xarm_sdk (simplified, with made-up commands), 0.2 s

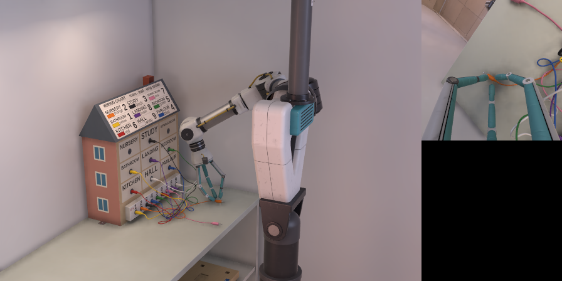R 446 -520 25, -34 -4 -94, 93 14 -34, 19, tips 0 -16 199, 14 8 199, -14 8 199. Base. Camera -472 1439 1011, 41 -85 -33, -90 -43 -1
arm.set_servo_cartesian([446.2, -520.1, 25.5, -159.9, -0.4, 98.4])
arm.set_gripper_position(94)
arm.move_thumb(0.0, -15.9, 199.4)
arm.move_index(14.0, 8.2, 199.4)
arm.move_middle(-13.7, 8.2, 199.2)
base.move(0.0, 0.0, 0.0)

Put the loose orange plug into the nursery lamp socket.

arm.set_servo_cartesian([443.3, -520.5, 14.2, -159.8, -0.4, 98.6])
arm.move_thumb(0.0, -16.7, 199.6)
arm.move_index(14.5, 7.9, 199.6)
arm.move_middle(-13.5, 8.1, 199.1)
base.move(0.1, 0.0, 0.0)
